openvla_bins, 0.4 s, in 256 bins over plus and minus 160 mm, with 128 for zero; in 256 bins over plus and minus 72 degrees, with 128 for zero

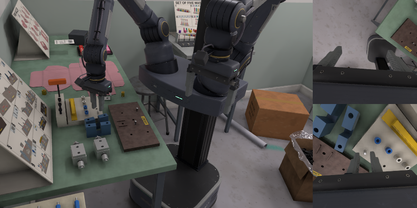R -238 10 1054, -7 85 52, -90 -28 33, 24. L 137 -11 700, -7 85 52, -75 -39 53, 110. Base. Camera 633, 7 -85 -52

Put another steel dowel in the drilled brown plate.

126 139 134 128 129 128 57 128 128 128 128 128 128 255 128 128 128
